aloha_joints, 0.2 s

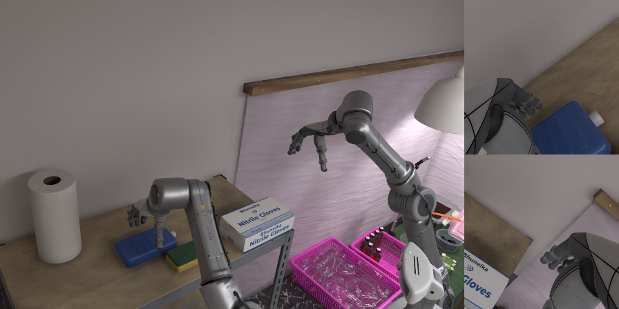R joints 160 21 -97 33 124 -106 46, 484 66 256, 0 0 -100, 100 0 0, 104, tips 9 -10 133, 25 112 135, 7 113 135, -11 113 131. L joints 133 82 -99 69 107 -85 14, 627 515 62, 0 0 -100, -100 -1 0, 104, tips 9 10 133, 25 -112 135, 6 -113 135, -11 -113 131. Torso joints 929. Camera -140 947 805, 65 -60 -47, -63 -77 11
[2.316, 1.434, -1.722, 1.205, 1.861, -1.491, 0.242, 1.00, 0.009, 0.010, 0.133, 0.025, -0.112, 0.135, 0.006, -0.113, 0.135, -0.011, -0.113, 0.131, 2.795, 0.373, -1.694, 0.577, 2.166, -1.855, 0.810, 1.00, 0.009, -0.010, 0.133, 0.025, 0.112, 0.135, 0.007, 0.113, 0.135, -0.011, 0.113, 0.131, 0.929]

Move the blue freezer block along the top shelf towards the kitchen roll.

[2.314, 1.438, -1.722, 1.214, 1.860, -1.487, 0.246, 1.00, 0.009, 0.010, 0.133, 0.025, -0.112, 0.135, 0.006, -0.113, 0.135, -0.011, -0.113, 0.131, 2.795, 0.372, -1.694, 0.575, 2.165, -1.855, 0.810, 1.00, 0.009, -0.010, 0.133, 0.025, 0.112, 0.135, 0.007, 0.113, 0.135, -0.011, 0.113, 0.131, 0.929]
